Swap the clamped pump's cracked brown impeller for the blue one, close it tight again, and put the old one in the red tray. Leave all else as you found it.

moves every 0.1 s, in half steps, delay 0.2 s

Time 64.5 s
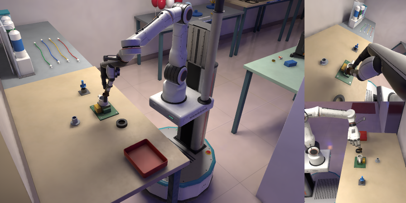C535 R445674525474595482443500582000t521551677i523579679m509563590r486560580l469559572e543597597

R558516445476502533500
R558520445476504533500
R562522438477504531500
R567522429478502529500
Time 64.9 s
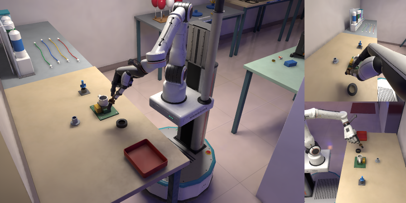C535 R457676511449580468445499584000t521551676i523579679m509564589r486560580l469560572e541597600

R568522425483502522500
R569520421490504514500
R569518421495504505500
R567518423498502499500
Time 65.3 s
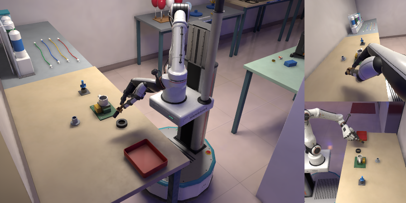C535 R471680495433562460448499585000t521551676i523579679m509564589r486560580l469560572e538597583

R565516422499502498500
R564516424499502498500
R564516424501502498500
R564516426500502500500
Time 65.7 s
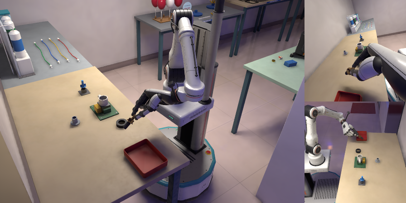C535 R486684478431561461451500587000t521551676i523579678m509564589r486560580l469560572e542600564

R561516428498502499500t503520493i504481493r500501499
R558516431499502498500
R546518444
R531522463
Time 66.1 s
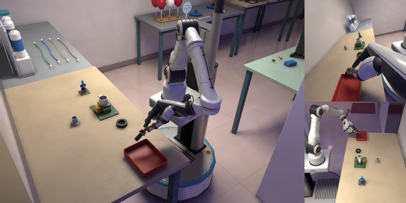C535 R500687462429560464454500589000t521551676i523579679m509564589r486561579l469560572e547608547

R515518481500498500500
hold
hold
hold
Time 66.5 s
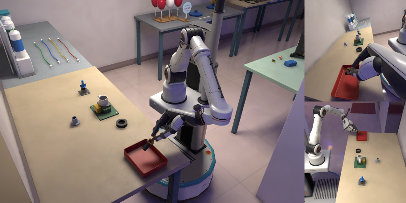C535 R506691454429561464455500589000t521552676i525579679m509563589r486561579l469560572e550612541

hold
R492514490
R484528481
R481536478
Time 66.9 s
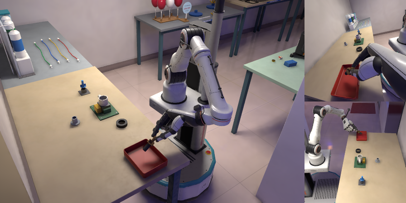C535 R506691454429561464454500589000t521552676i525579679m509564589r486561579l469560572e550612540

R482536481
R489534487t504520494i501481493
R494532492
R497528497
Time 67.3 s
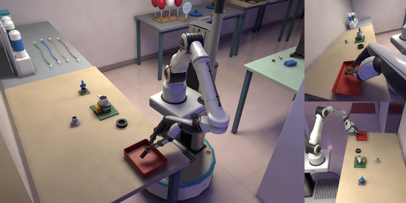C535 R502700449429561464455500589000t521552676i525579679m509564589r486561579l469560572e549617534

R499524502
R501514504
hold
R499498502
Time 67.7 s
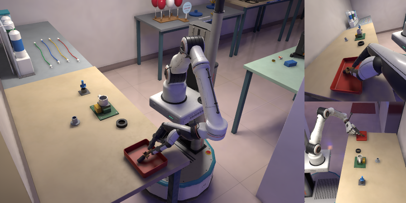C535 R502706448429561464454500589000t523552677i523580679m509563589r486561579l469560572e550619532

hold
Rt501515495i503485495
R499500502500502500500t500505499i501495499
R499498502500504500500t500499500i500501500
